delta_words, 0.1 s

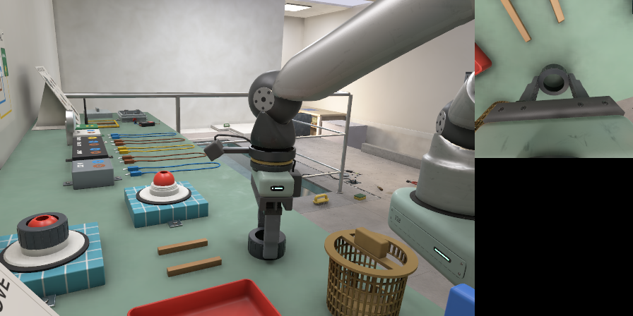R 55 262 483, 0 100 0, -7 0 100, 58. Camera 283, 1 26 97, 100 -3 0

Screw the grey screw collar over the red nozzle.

R right 0 close 5
